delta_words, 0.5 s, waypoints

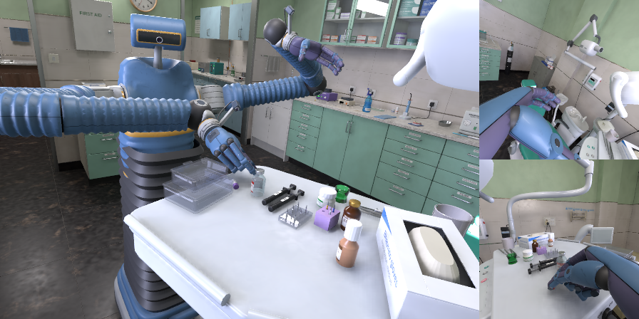R 60 284 663, 74 64 -21, -6 -25 -97, 0, tips 17 43 142, 15 56 142, 7 35 76, -9 34 61. L 256 24 958, 16 42 -89, -97 -10 -22, 116, tips 15 27 139, 23 -111 142, 6 -111 142, -11 -112 137. Camera 306, 3 36 93, 100 -8 0

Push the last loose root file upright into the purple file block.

R right 8 up 62 near 13t500512497i502487494m500500495r499502497 L right 0 tipaway 0
